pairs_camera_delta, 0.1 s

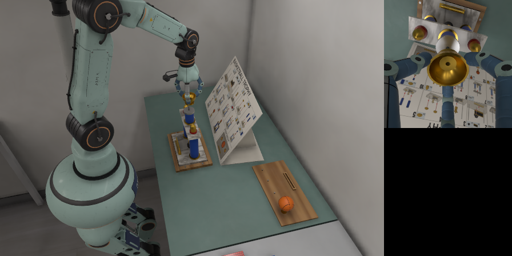R -12 -131 1199, 4 74 67, 6 -67 74, 50, tips 0 -33 146, 29 17 146, -29 16 146. Base. Camera 1010, -4 -75 -66

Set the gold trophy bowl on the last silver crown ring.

position x=-3 y=+3 z=+2 rotation rx=+0.0 ry=-0.1 rz=+0.0 grip=-15 thumb thumb_x=+0 thumb_y=+7 thumb_z=-2 index index_x=-10 index_y=-5 index_z=-3 middle middle_x=+11 middle_y=-6 middle_z=-3 | base forward=+0 left=+0 turn_left=+0.0
